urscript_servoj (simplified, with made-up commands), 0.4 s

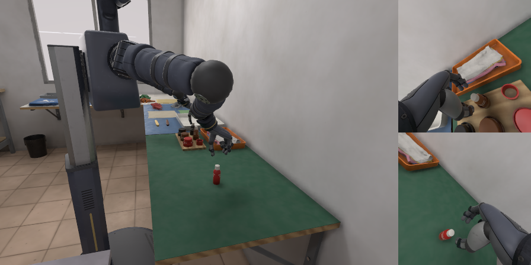R joints 70 77 -109 136 17 -62 90, 390 -288 155, 0 0 -100, 99 -11 0, 44, tips 15 18 124, 23 76 125, 6 77 126, -10 40 66, -21 39 60. L joints 70 50 -98 104 30 -52 71, 568 205 140, 6 2 -100, -99 12 -6, 46, tips 15 -16 124, 24 -77 126, 6 -77 126, -10 -40 66, -21 -39 59. Torso joints 814. Base. Camera -120 -930 522, 51 80 -33, 85 -53 3
right: servoj([1.2248, 1.3453, -1.9019, 2.3728, 0.2981, -1.0882, 1.5736])
right: rq_move(139)
right: set_thumb([0.015, 0.018, 0.124])
right: set_index([0.023, 0.076, 0.125])
right: set_middle([0.006, 0.077, 0.126])
right: set_ring([-0.010, 0.040, 0.066])
right: set_little([-0.021, 0.039, 0.060])
left: servoj([1.2264, 0.8715, -1.7112, 1.8144, 0.5239, -0.9139, 1.2457])
left: rq_move(133)
left: set_thumb([0.015, -0.016, 0.124])
left: set_index([0.024, -0.077, 0.126])
left: set_middle([0.006, -0.077, 0.126])
left: set_ring([-0.010, -0.040, 0.066])
left: set_little([-0.021, -0.039, 0.059])
set_torso([0.814])
set_base([0.000, 0.000, 0.0000])

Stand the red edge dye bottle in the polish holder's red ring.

right: servoj([1.2242, 1.3448, -1.9023, 2.3723, 0.2969, -1.0882, 1.5743])
right: rq_move(138)
right: set_thumb([0.015, 0.017, 0.125])
right: set_index([0.023, 0.077, 0.125])
right: set_middle([0.006, 0.077, 0.125])
left: servoj([1.3206, 0.9882, -1.7379, 1.9372, 0.6719, -0.9315, 1.1829])
left: rq_move(97)
left: set_thumb([0.015, -0.009, 0.124])
left: set_index([0.024, -0.084, 0.126])
left: set_middle([0.006, -0.084, 0.126])
left: set_little([-0.022, -0.039, 0.059])
